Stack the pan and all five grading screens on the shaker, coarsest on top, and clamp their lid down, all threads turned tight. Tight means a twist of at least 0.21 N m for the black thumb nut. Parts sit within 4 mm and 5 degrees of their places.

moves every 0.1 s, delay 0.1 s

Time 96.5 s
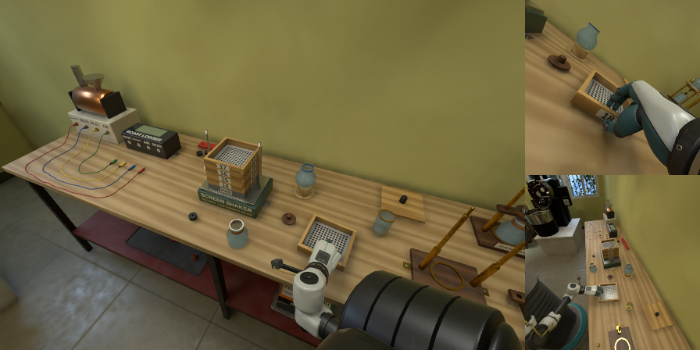C541 R549676354524588540545453576026t515526625i524567626m507568625r490540566l478539559e576624256 E458540

hold
hold
R499499500
R499499501
R498500502
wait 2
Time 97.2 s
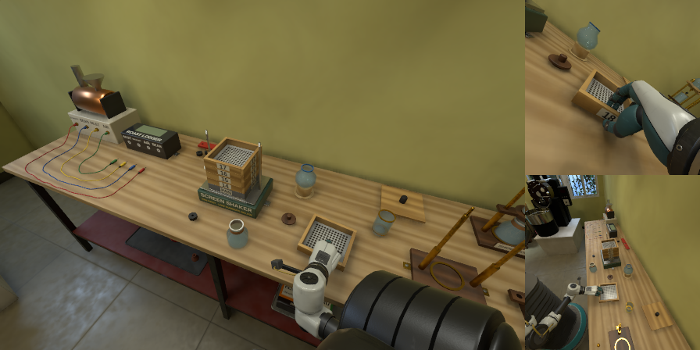C541 R549676354524588540545453576026t515526625i524567626m507568625r490540566l478539559e575624256 E458540

hold
Rt500506500i500494500m500495500
hold
Ri500494500m500495500
Rt500500499i500494500m500495500
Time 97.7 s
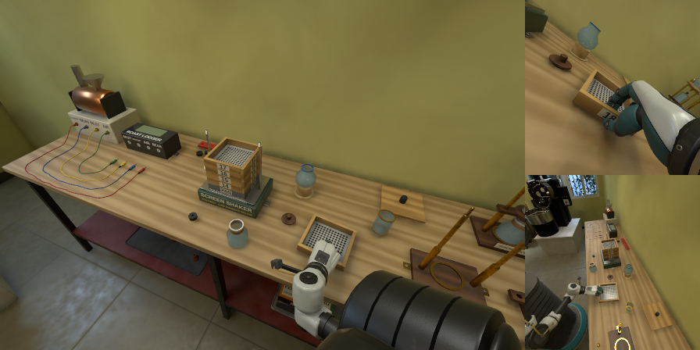C541 R548676354524588540545453576019t515530625i524563626m507564625r490540566l478539559e575624256 E458540

Rt500499500i500494500m500495500
Rt500499500i500493500m500494500
Ri500493500m500494500
Ri500499499m500494500
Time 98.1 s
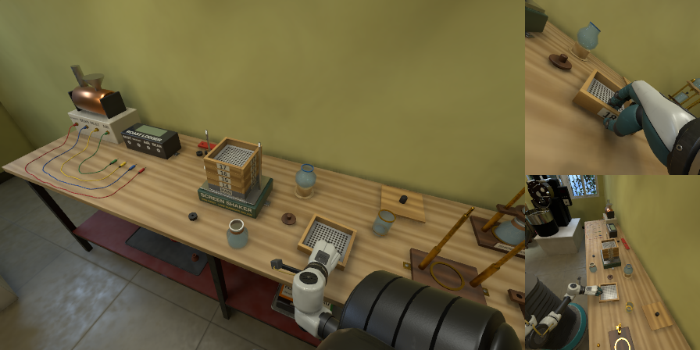C541 R548676354524588540545453576013t515530625i524557626m507558626r490540566l478539559e575624256 E458540

Rm500494500
Rt501507499i499494498m499498499
Rt501513497i498491498m499497497r500500498l501500498
Rt502519494i497489497m499494495r500500497
